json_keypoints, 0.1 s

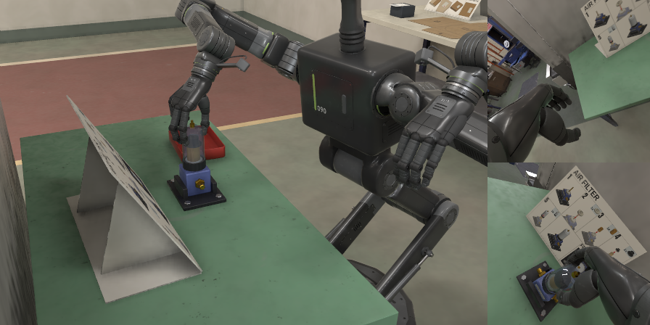R 497 -67 160, 0 -1 -100, 96 27 -1, 53, tips 15 12 124, 24 81 125, 6 81 126, -10 40 66, -21 39 59. L 350 457 242, 0 0 -100, -100 0 0, 52, tips 15 -13 124, 21 -80 125, 4 -80 125, -12 -81 122, -28 -83 109. Base. Camera 1033 918 652, -51 -73 -45, -82 57 0
{"right": {"points": [497.0, -66.1, 280.1, 461.3, -76.8, 160.3, 531.9, -57.3, 159.9], "thumb": [15.2, 12.4, 124.5], "index": [24.1, 80.6, 125.4], "middle": [6.4, 80.7, 125.6], "ring": [-9.5, 40.4, 65.6], "little": [-21.3, 39.3, 59.4]}, "left": {"points": [349.7, 457.7, 362.2, 313.7, 457.4, 242.2, 385.5, 457.3, 242.2], "thumb": [14.9, -13.4, 124.2], "index": [20.9, -80.3, 125.4], "middle": [4.1, -80.2, 125.2], "ring": [-12.4, -81.2, 121.6], "little": [-27.5, -83.0, 109.3]}, "base": [0.0, 0.0, 0.000]}

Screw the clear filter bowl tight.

{"right": {"points": [498.2, -66.7, 279.9, 475.3, -81.3, 159.8, 521.8, -52.9, 159.9], "thumb": [15.2, 19.4, 124.5], "index": [23.1, 77.6, 125.4], "middle": [6.4, 77.7, 124.6], "little": [-21.5, 39.5, 59.0]}, "left": {"points": [350.6, 457.5, 361.8, 314.3, 457.4, 241.9, 386.5, 457.4, 241.7], "thumb": [15.4, -13.0, 124.2], "index": [20.9, -80.5, 125.4], "middle": [4.1, -79.8, 125.4], "ring": [-12.4, -80.4, 121.6]}}
